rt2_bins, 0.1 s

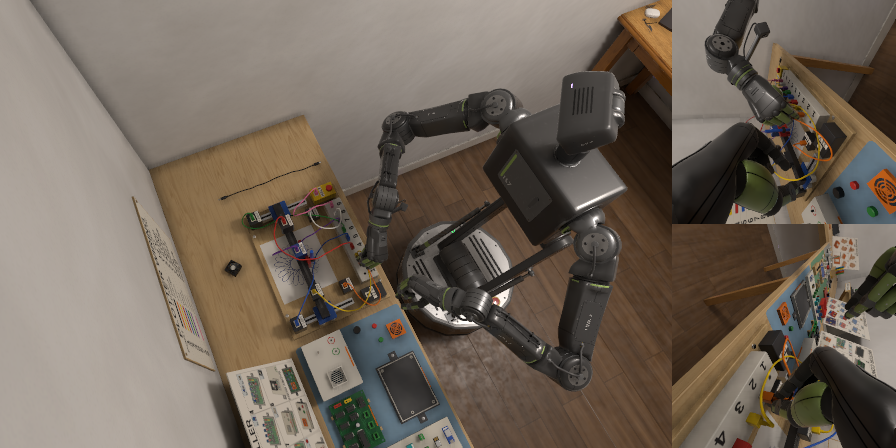R 531 -54 79, 59 -5 -81, 1 100 -5, 0, tips 15 39 126, 16 53 126, 7 44 71, -10 40 62, -21 39 57. L 498 115 165, 67 -1 -75, 1 100 0, 7, tips 15 -31 124, 15 -62 125, 7 -44 75, -10 -40 66, -22 -39 59. Base. Camera 823 289 1424, -19 -33 -92, -91 42 3

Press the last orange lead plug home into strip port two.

0 128 128 128 128 128 128 255 128 128 128 128 127 128 128 128 126 128 128 127 128 128 128 128 128 128 128 128 128 237 128 128 128 128 128 128 128 128 128 128 128 128 128 128 128 128 128 128
